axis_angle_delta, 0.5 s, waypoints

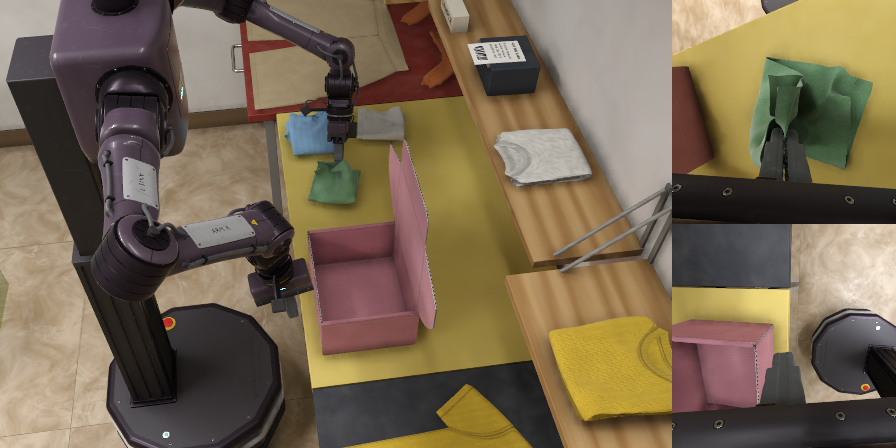R 301 -335 202, 17 0 -99, -98 -10 -17, 0. L 466 186 69, -9 -51 -86, 24 82 -52, 2. Base. Camera 282 -1168 1397, 8 66 -75, 99 -14 -1

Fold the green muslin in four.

right position: 0.0 0.0 0.0
left position: 0.5 2.0 -2.6; rotation: -0.96 0.28 0.00 9.5; gripper: 0.0
base: 0.0 0.0 0.0
